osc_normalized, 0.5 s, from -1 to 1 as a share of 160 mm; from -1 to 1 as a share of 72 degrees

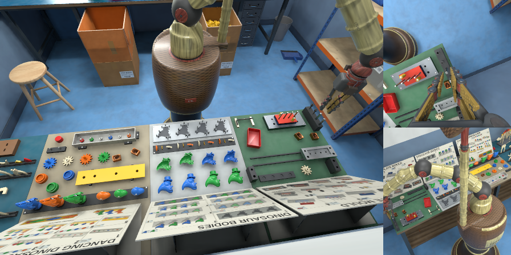R 393 625 131, -1 1 -100, 38 92 0, 20. Base. Camera 878 -100 800, -56 10 -83, 14 99 2

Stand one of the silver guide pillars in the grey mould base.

[-0.001, -0.007, 0.005, 0.002, 0.000, 0.000, 0.70, 0.002, 0.213, 0.001]
